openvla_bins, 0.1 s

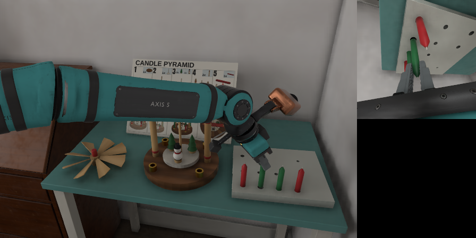R 231 119 769, 51 68 53, -29 -45 85, 14. Camera 1394, -4 -88 -48

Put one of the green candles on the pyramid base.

117 126 121 128 124 126 1
